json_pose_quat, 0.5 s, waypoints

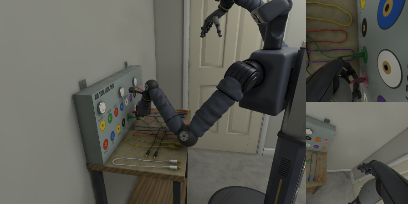R 371 -1 1342, 0 0 -100, 100 0 0, 96, tips 15 -12 123, 21 106 124, 4 106 125, -13 107 122, -28 104 102. L 576 410 934, 88 -13 -46, 40 -32 86, 0, tips 15 -38 105, 18 -60 109, 6 -45 62, -10 -43 56, -22 -42 51. Base. Camera -278 963 1369, 73 -59 -35, -64 -77 -5
{"right": {"position": [0.371, -0.001, 1.342], "rotation": [0.000, 0.707, 0.707, 0.001], "gripper": 0.096, "thumb": [0.015, -0.012, 0.123], "index": [0.021, 0.106, 0.124], "middle": [0.004, 0.106, 0.125], "ring": [-0.013, 0.107, 0.122], "little": [-0.028, 0.104, 0.102]}, "left": {"position": [0.576, 0.410, 0.934], "rotation": [0.345, 0.715, 0.469, 0.387], "gripper": 0.000, "thumb": [0.015, -0.038, 0.105], "index": [0.018, -0.060, 0.109], "middle": [0.006, -0.045, 0.062], "ring": [-0.010, -0.043, 0.056], "little": [-0.022, -0.042, 0.051]}, "base": [0.000, 0.000, 0.000]}

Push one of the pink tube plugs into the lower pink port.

{"right": {"position": [0.370, -0.002, 1.342]}, "left": {"position": [0.588, 0.420, 0.936], "rotation": [0.349, 0.716, 0.465, 0.387], "thumb": [0.022, -0.062, 0.086], "index": [0.025, -0.030, 0.086], "middle": [0.007, -0.045, 0.062], "ring": [-0.011, -0.043, 0.055], "little": [-0.022, -0.042, 0.050]}}
